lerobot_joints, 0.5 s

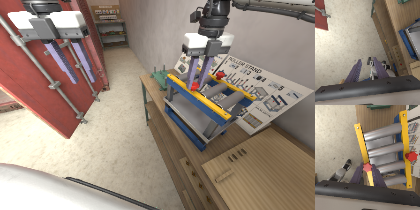R joints 118 7 -103 63 -61 94 29, 515 -25 298, 0 0 -100, 43 -90 0, 32. L joints 133 64 -102 103 -65 112 -115, 381 340 346, 0 0 -100, 39 -92 0, 46. Torso joints 400. Base. Head 15 45. Camera 148 22 531, 68 19 -71, 27 -96 0
{"right_j1.pos": 117.5, "right_j2.pos": 6.7, "right_j3.pos": -103.0, "right_j4.pos": 63.2, "right_j5.pos": -61.4, "right_j6.pos": 94.1, "right_j7.pos": 28.9, "right_grip.pos": 25, "left_j1.pos": 133.0, "left_j2.pos": 64.1, "left_j3.pos": -101.9, "left_j4.pos": 103.2, "left_j5.pos": -64.8, "left_j6.pos": 111.8, "left_j7.pos": -114.9, "left_grip.pos": 36, "t1.pos": 400.4, "forward.pos": 0.0, "left.pos": 0.0, "turn_left.pos": 0.0, "pan.pos": 15.4, "tilt.pos": 45.3}

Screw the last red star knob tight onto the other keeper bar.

{"right_j1.pos": 121.8, "right_j2.pos": 5.1, "right_j3.pos": -111.1, "right_j4.pos": 63.1, "right_j5.pos": -54.2, "right_j6.pos": 90.7, "right_j7.pos": 86.5, "right_grip.pos": 0, "left_j1.pos": 133.0, "left_j2.pos": 64.0, "left_j3.pos": -101.9, "left_j4.pos": 103.1, "left_j5.pos": -64.8, "left_j6.pos": 111.9, "left_j7.pos": -114.9, "left_grip.pos": 36, "t1.pos": 399.6, "forward.pos": 0.0, "left.pos": 0.0, "turn_left.pos": 0.0, "pan.pos": 15.4, "tilt.pos": 45.3}
